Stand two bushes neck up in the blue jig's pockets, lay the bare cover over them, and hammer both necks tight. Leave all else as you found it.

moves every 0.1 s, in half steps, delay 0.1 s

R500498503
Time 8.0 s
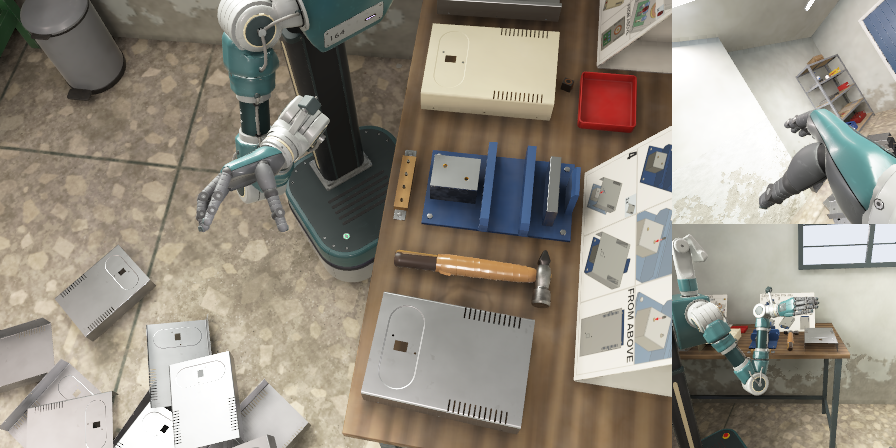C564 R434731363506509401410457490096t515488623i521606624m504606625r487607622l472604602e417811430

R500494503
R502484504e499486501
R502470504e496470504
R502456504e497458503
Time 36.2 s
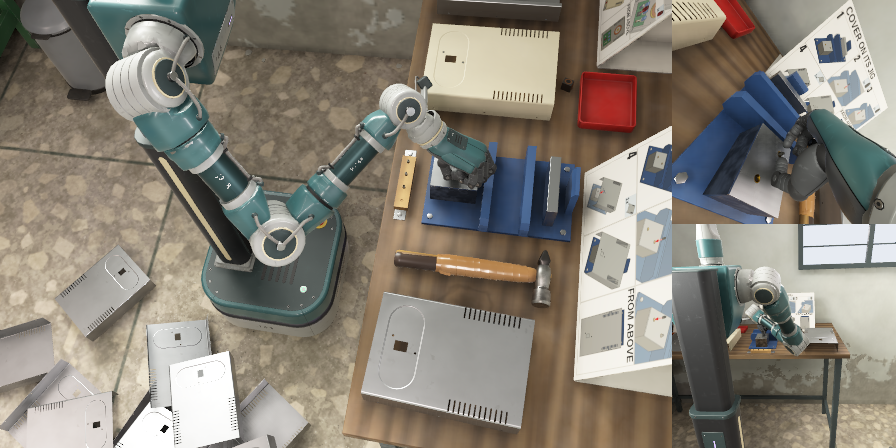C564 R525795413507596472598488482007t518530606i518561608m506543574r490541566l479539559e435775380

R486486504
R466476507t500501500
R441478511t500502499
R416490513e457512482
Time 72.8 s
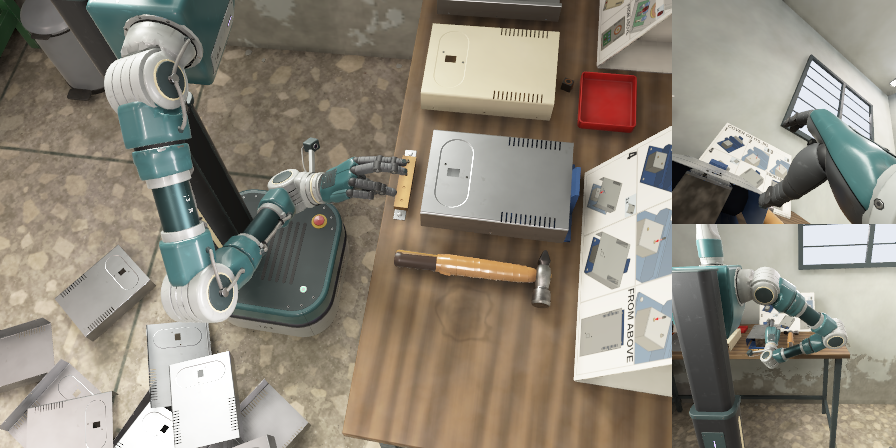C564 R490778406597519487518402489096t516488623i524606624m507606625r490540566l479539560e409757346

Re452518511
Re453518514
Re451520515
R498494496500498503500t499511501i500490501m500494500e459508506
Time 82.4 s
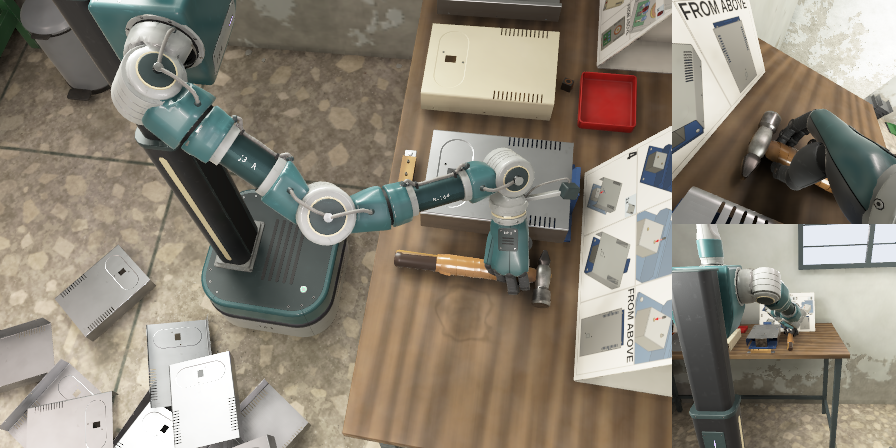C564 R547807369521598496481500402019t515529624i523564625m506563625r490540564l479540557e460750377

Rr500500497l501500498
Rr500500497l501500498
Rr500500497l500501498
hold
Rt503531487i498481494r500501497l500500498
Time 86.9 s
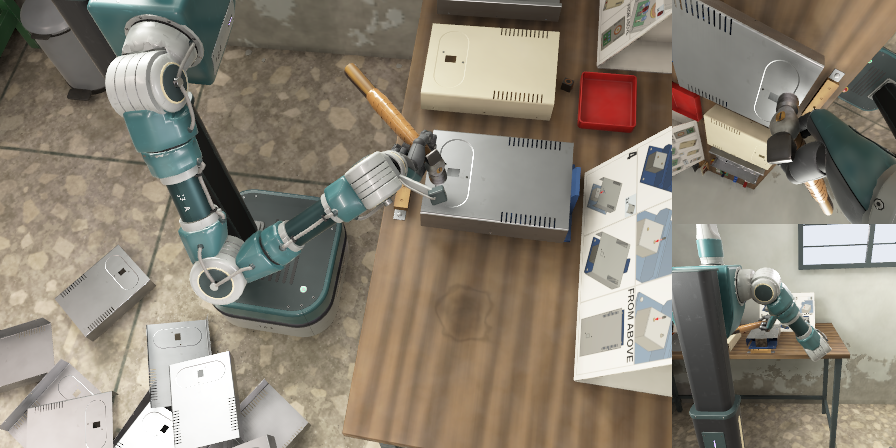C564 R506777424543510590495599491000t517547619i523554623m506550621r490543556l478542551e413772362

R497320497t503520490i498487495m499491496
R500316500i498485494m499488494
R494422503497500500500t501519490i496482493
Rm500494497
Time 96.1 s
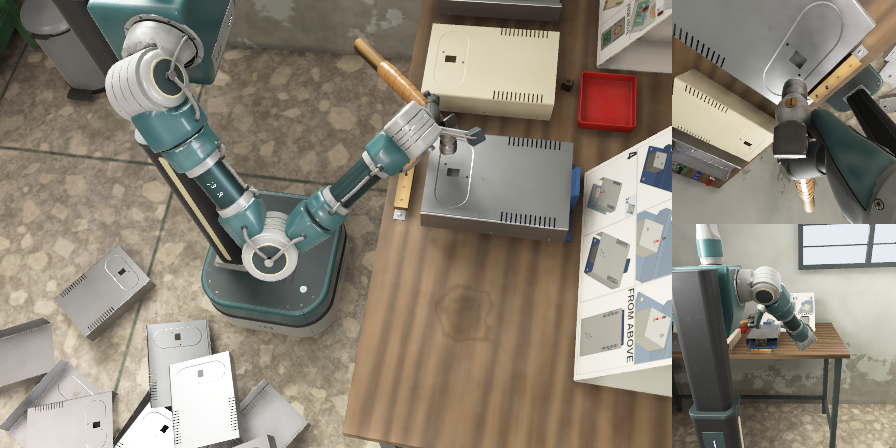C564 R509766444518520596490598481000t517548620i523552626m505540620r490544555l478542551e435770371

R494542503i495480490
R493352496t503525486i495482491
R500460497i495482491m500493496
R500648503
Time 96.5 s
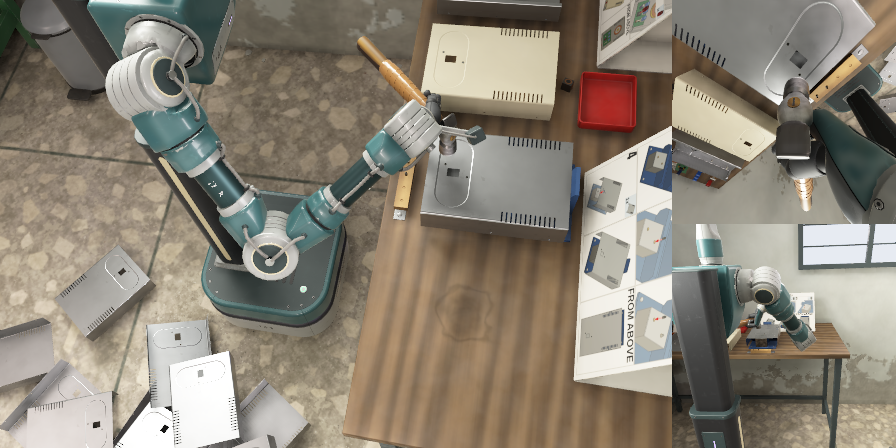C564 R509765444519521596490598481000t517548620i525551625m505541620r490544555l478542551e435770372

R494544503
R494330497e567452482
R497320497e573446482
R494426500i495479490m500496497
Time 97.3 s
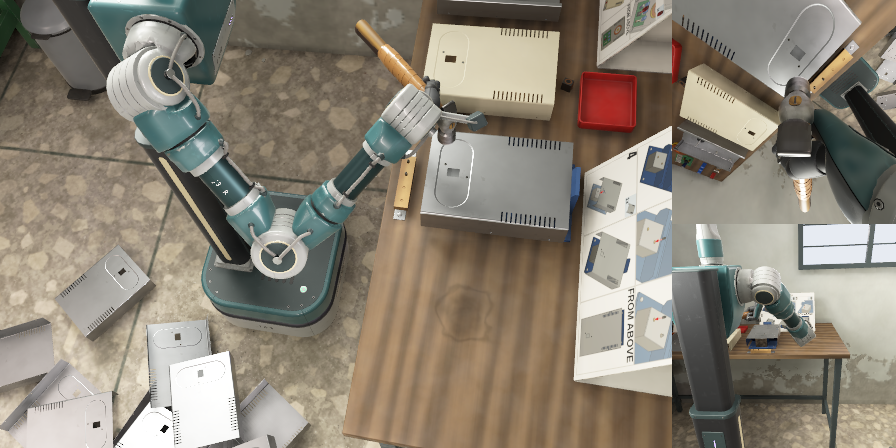C564 R508758444518521596488598481000t517548620i525551626m505540620r490544555l478542551e440767371

R497498506
R496520510497498497500
R500638508
R502720504
R494550500
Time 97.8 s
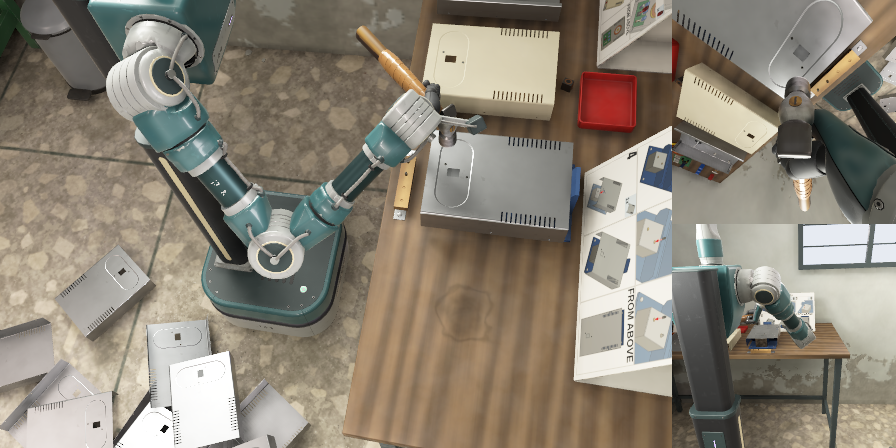C564 R509769445517520596490598481000t517548620i524551625m505540620r490544555l478542551e435770372

R493352496t504525487i494483492
R501460499t504524487i494482491m499492496
R500648503t503523487m500494497
R494542503
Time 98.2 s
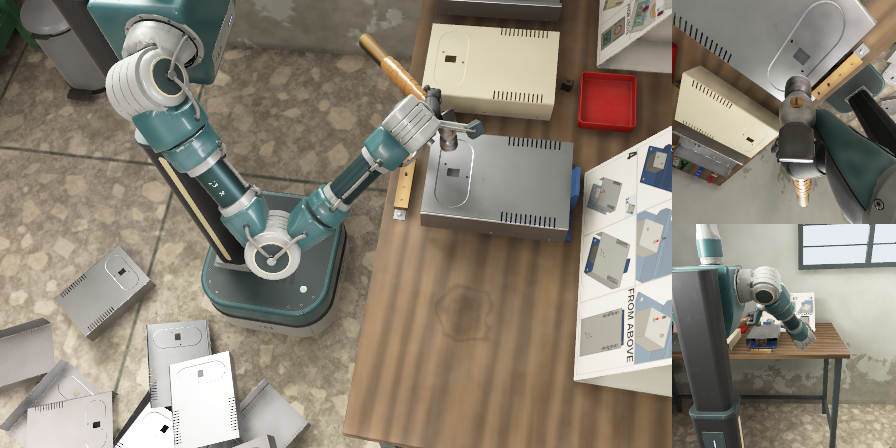C564 R509770445518521596491598480000t517548621i525550625m505541620r490544555l478542551e435771372

R494350497t503524486i494483492
R500460500t503523487i494482491m499493495
R499648504m500494496
R494542503
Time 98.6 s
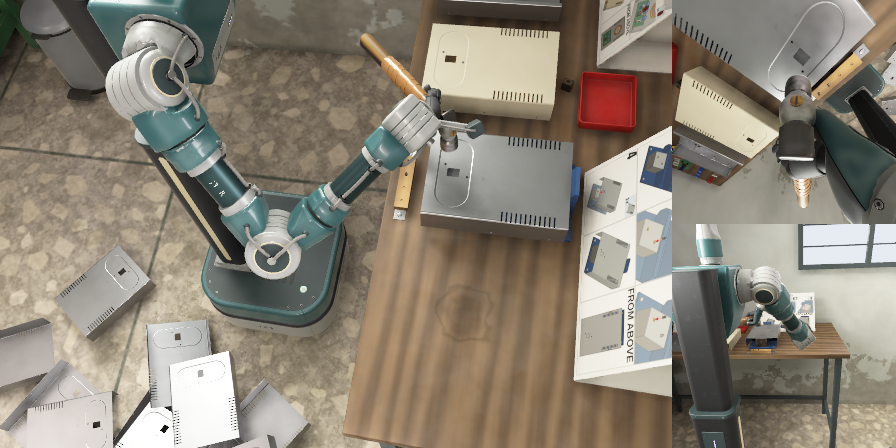C564 R509770445518521596491598480000t517548620i524551626m505541620r490544555l478542551e435771372

R494350497t504524487i495482491m499495498
R500462500m499494497
R500648503i495480490
R494542503i494481491m499495497e480510498
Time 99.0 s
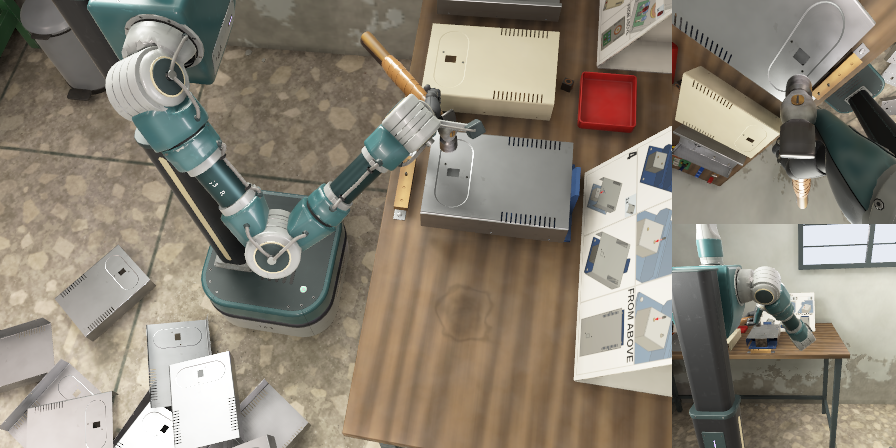C564 R509771445518521596491598480000t517548620i524552626m505540620r490544556l478542551e435771373

R494352497e556460483
R501462499t502523487m499493496e511490494
R500648503m499494496e444536511
R493542505e480514501
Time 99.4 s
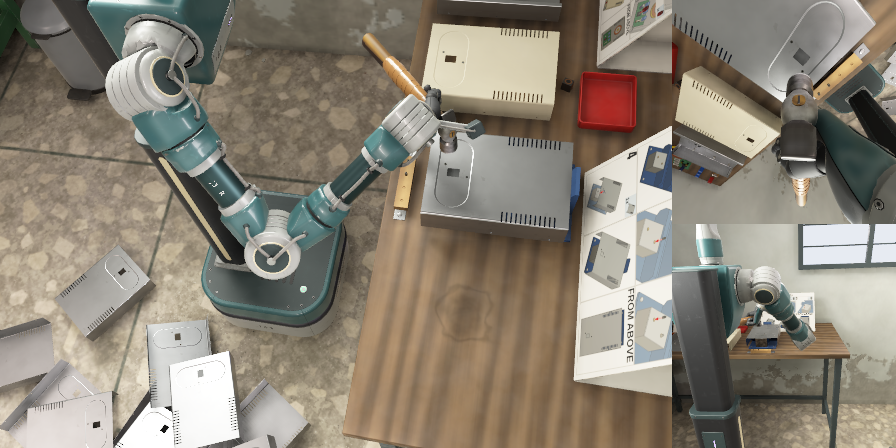C564 R509771445518521596491598480000t517549620i525551626m505540620r490544556l478542551e434771372

R493350499e556462486
R500462500e511492497
R500648503e444536511
R494544503e480514501
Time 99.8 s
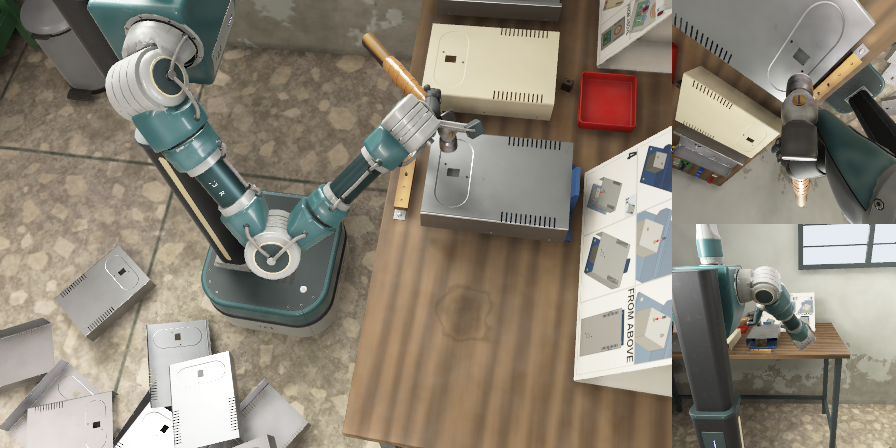C564 R509770445518521596491598480000t517549620i525551625m505540620r490544555l478542551e434771372

R494352497e557462487
R503462500e511492497
R502648504e444536511
R493542505e479514502
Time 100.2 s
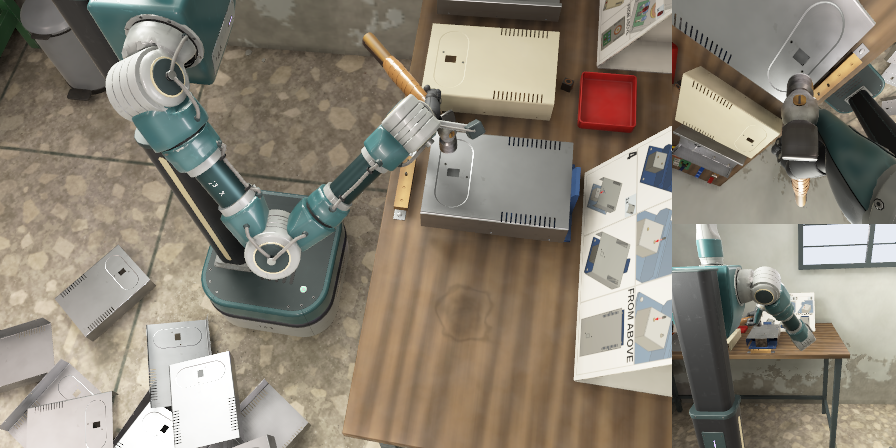C564 R509771445518521596491598480000t517549620i525550625m505540620r490544555l478542551e435771372

R493328499i494483492e566454487
R499322499i493482491e573450488
R494428503e534478495
Re504498498
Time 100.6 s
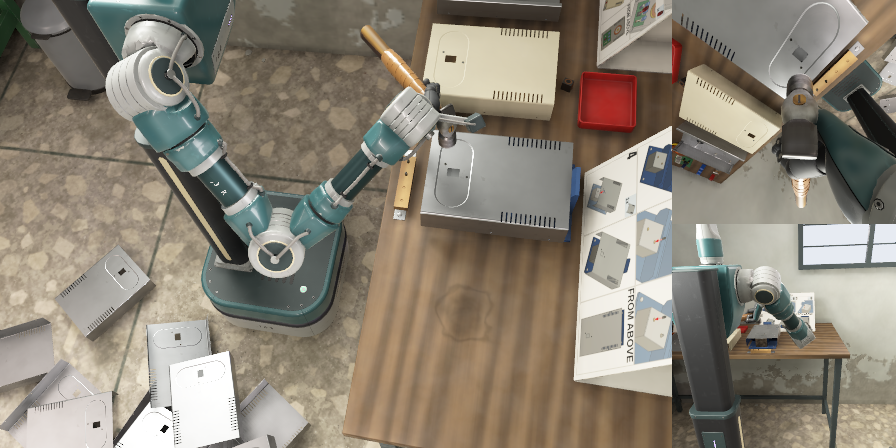C564 R508759444518521596490598480000t517549620i525551626m505540620r490544555l478542551e439767372

R497494503i493482491
hold
R500496506501500501500
R499520510503500503500
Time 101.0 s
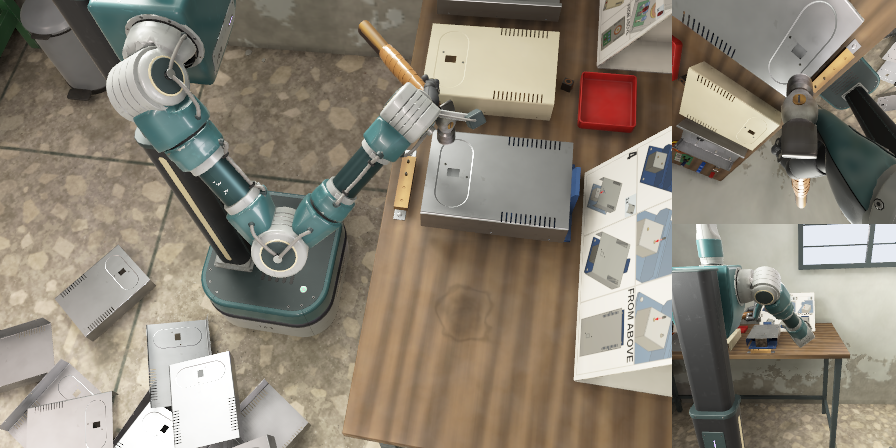C564 R508758445517521596490598481000t517549620i525551625m505540620r490544555l478542551e440767372

R502638510501500501500
R502720504
R496550499
R496352496
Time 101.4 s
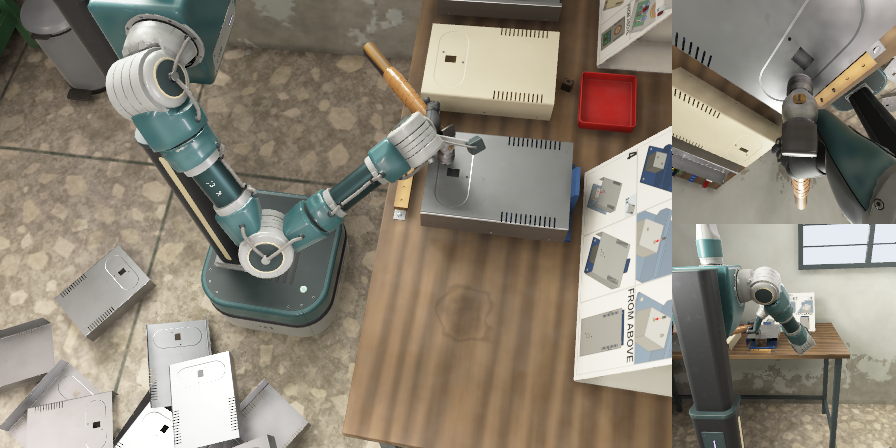C564 R509783447517517597489598485000t517548620i525550625m505540619r490544555l478542551e430775375

R501462501
R499646504
R493540502
R494352497
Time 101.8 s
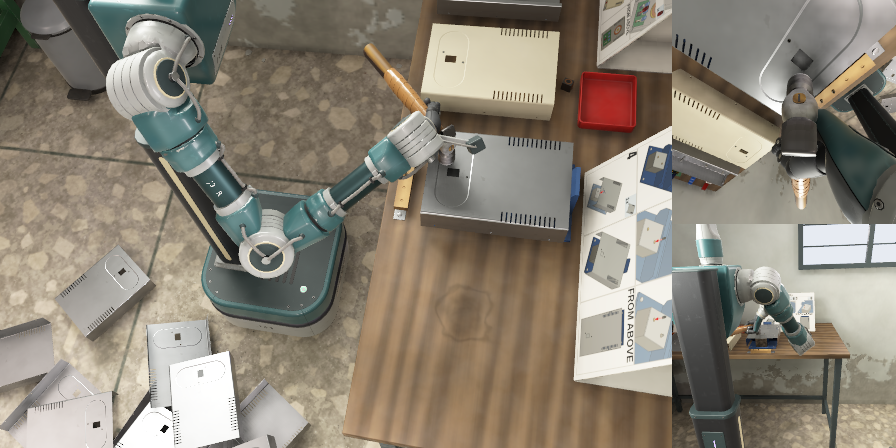C564 R509783447517518597489598484000t517548620i525550625m505540619r490544555l478542551e430775375

R503464500
R500648503
R493540502
R491350498
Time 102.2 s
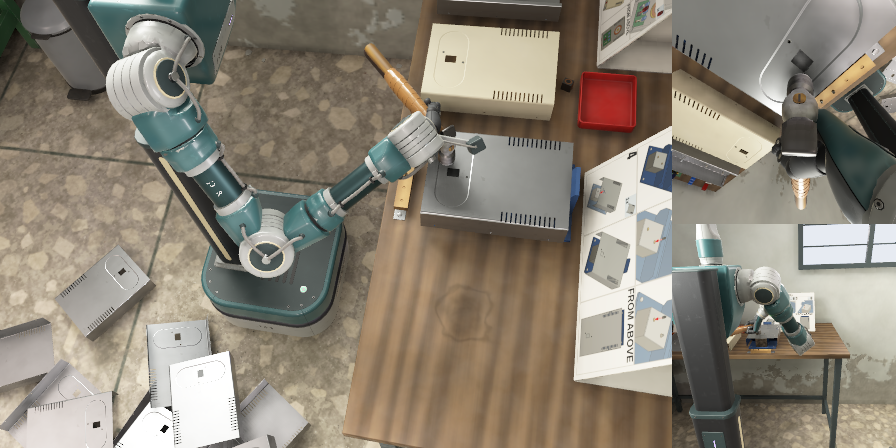C564 R509783446517518597489598483000t517548620i525550625m505540619r490544555l478542551e430775375

R501462501
R502648504
R494542503
R493352496
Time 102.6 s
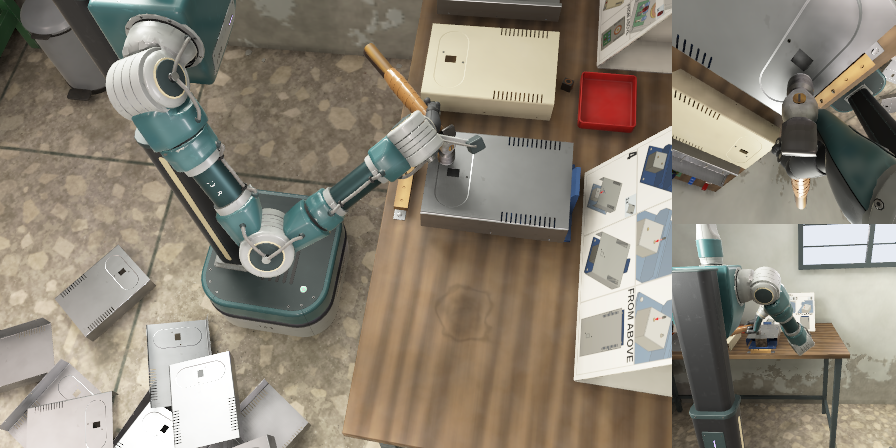C564 R509783447517518597489598483000t517548620i525550625m505540619r490544555l478542551e430775375

R500464500
R500648503
R494542503
R494352497
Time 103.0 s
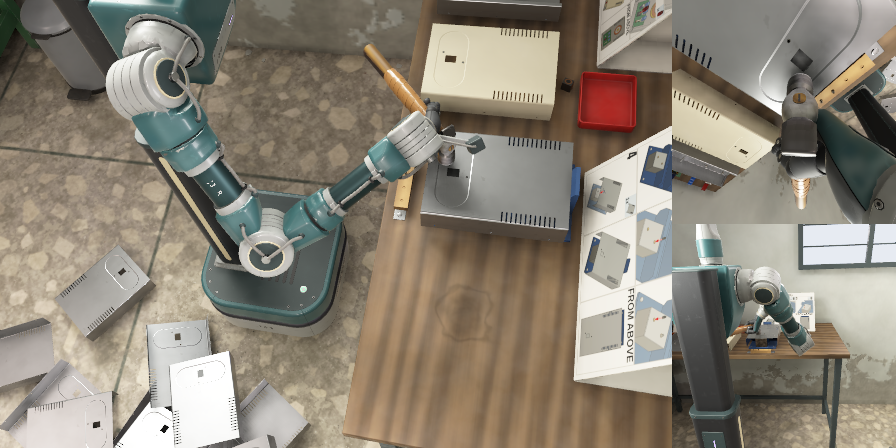C564 R509783446517518597489598483000t517548620i525550625m505540619r490544555l478542551e430775375

R501462501
R500648503
R493542502e479510497
R491352498e556460483
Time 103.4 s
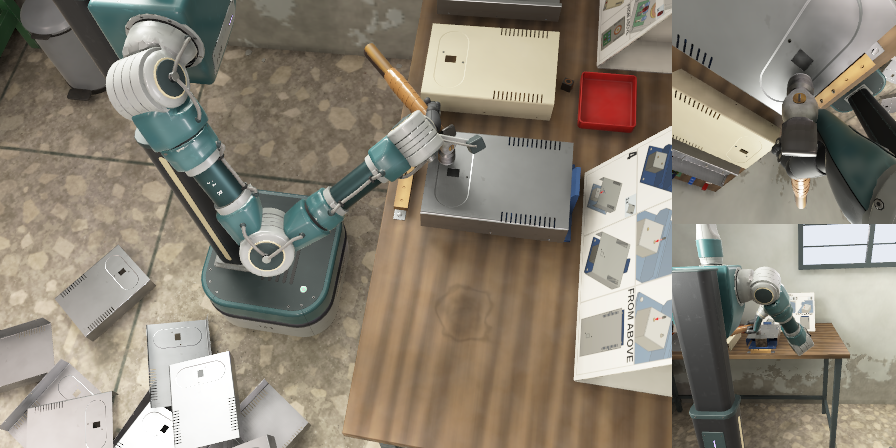C564 R509783446517518597489598483000t517549620i525550625m505540619r490544555l478542551e430775376

R501464501e512492495
R502648504e445536513
R494542503e479514502
R493328499e566454487
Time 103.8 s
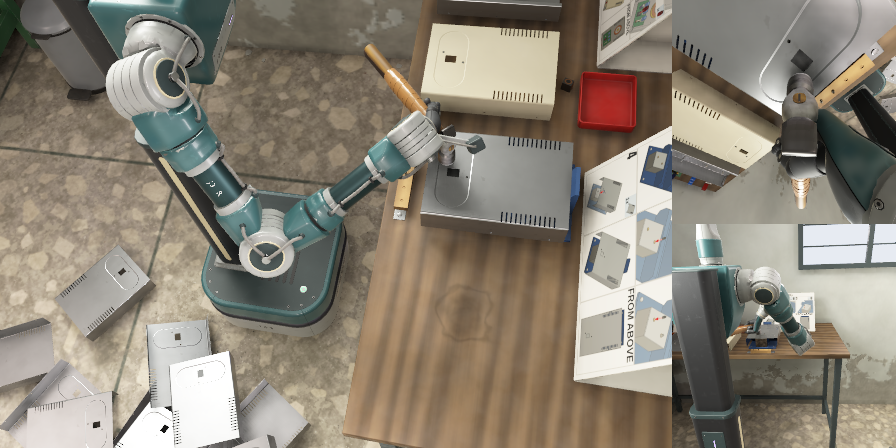C564 R509783446517518597489598483000t517549620i525550625m505540619r490544555l478542551e430775375

R497324500e572452489
R494428503e532478497
Re504498498
R497494503
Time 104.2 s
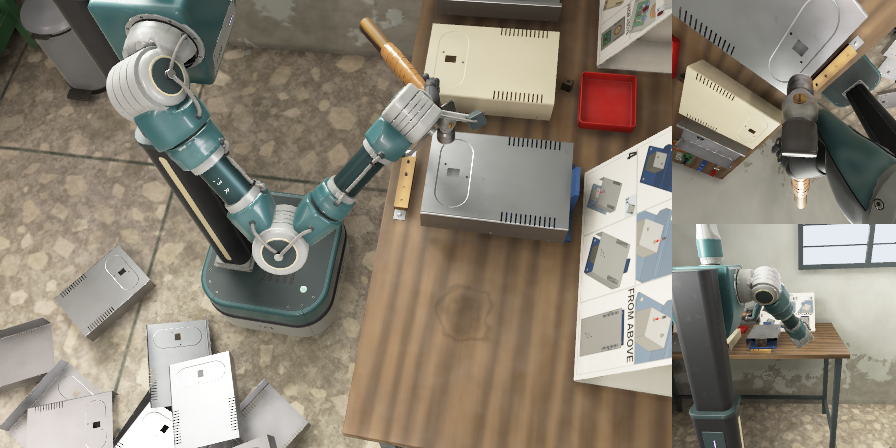C564 R508758446518519597488598483000t517549620i525551625m505540619r490544555l478542551e440768373

hold
R499496501
R499494499
R500516497
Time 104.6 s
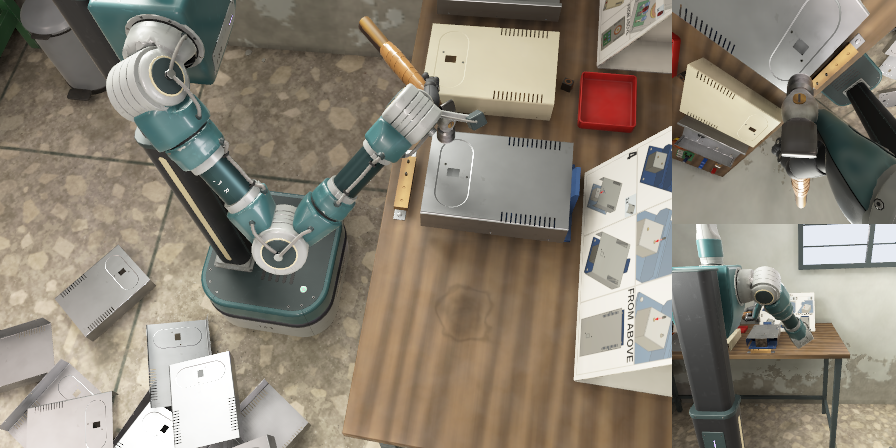C564 R508758446517518597488598484000t517549620i525551625m505540619r490544555l478542551e440768373

R504632498
R503718500
R494550500
R494352497
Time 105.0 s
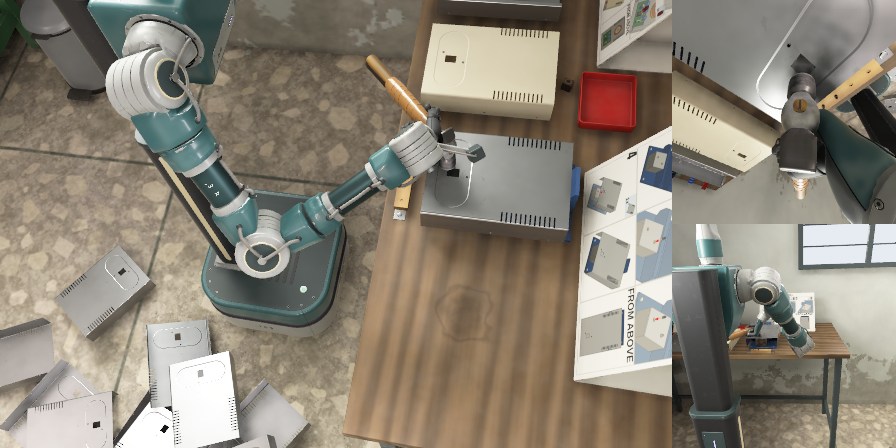C564 R508784446517518597489598484000t517548620i524550625m505540619r490544555l478542551e430775375

R503462500
R500648503
R493542505
R492350500
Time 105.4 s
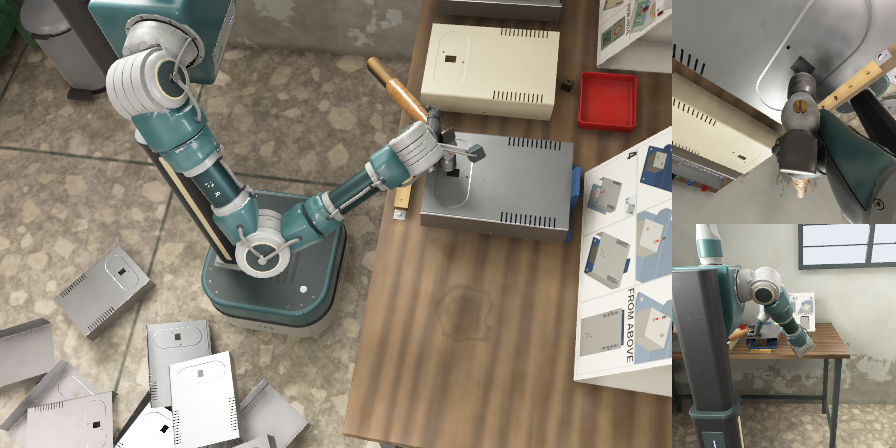C564 R509784446517519597489598483000t517548620i524550625m505541619r490544555l478542551e430775375

R500460500503500500500
R500648503
R494542503
R493350499
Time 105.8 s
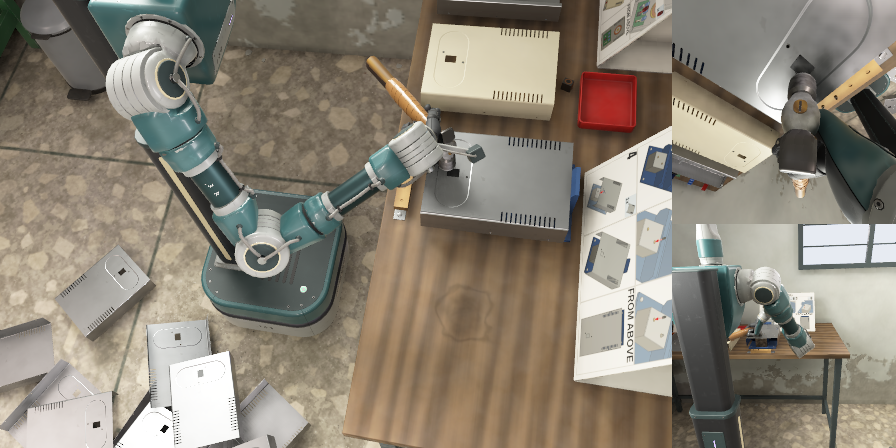C564 R509784446517518597489598484000t517548620i524550625m505541619r490544555l478542551e429775375

R503462500
R502648504
R493542505
R493350499
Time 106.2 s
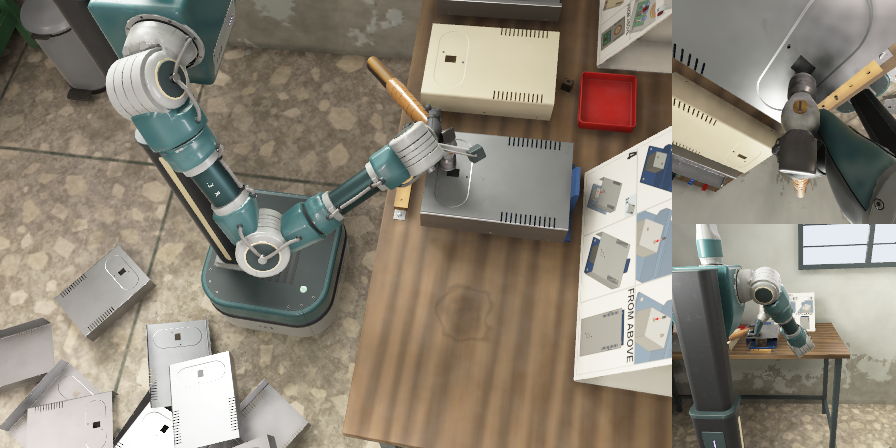C564 R509784446517518597488598484000t517548620i524550625m505541619r490544555l478542551e430775375

R501462499
R500648503
R493542505
R493352499
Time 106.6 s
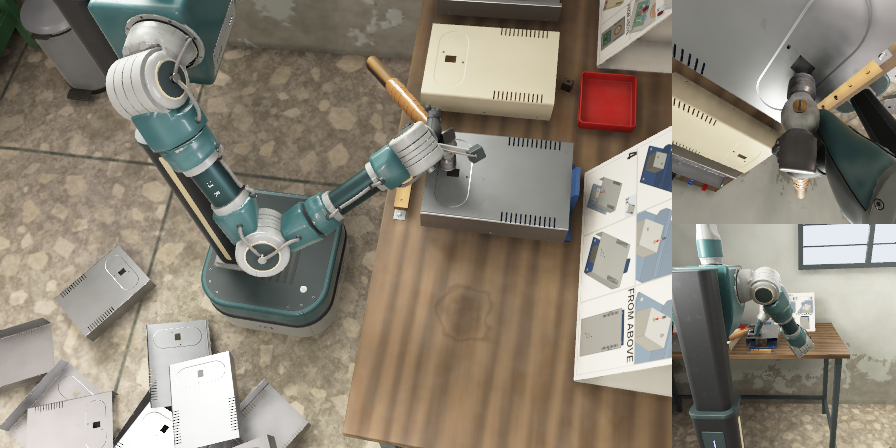C564 R509784446517518597488598484000t517548620i524550625m505541619r490544555l478542551e430775375

R500464500
R499648504
R493542505
R493352499
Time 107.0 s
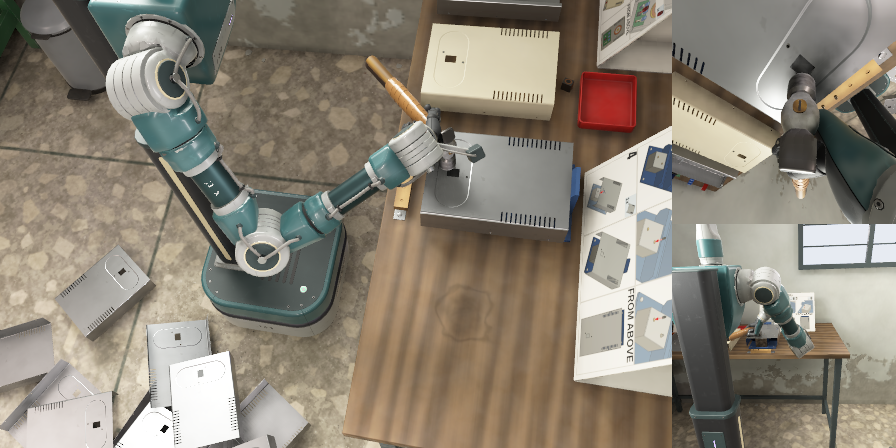C564 R509784446517518597488598484000t517548620i524549625m505541619r490544555l478542551e429775376

R503462500
R502650504
R493544505
R492328500e567454482
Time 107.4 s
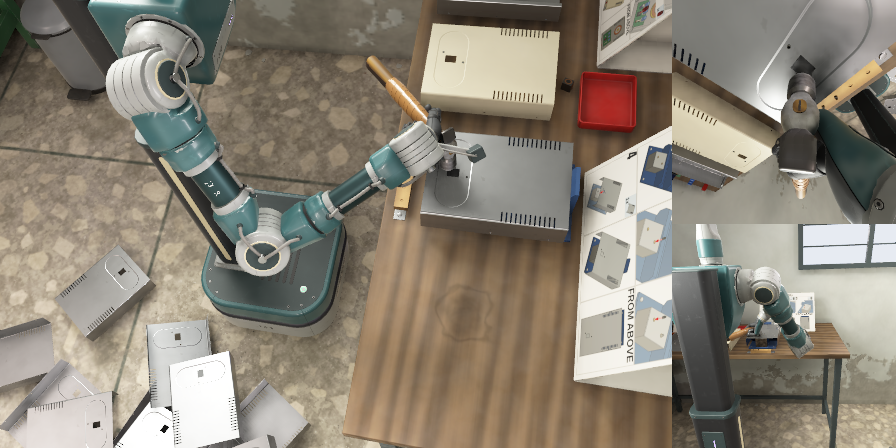C564 R509784446517518597488598484000t517548620i524549625m505540619r490544555l478542551e430776376

R497322500
R494428503
R496490504
hold
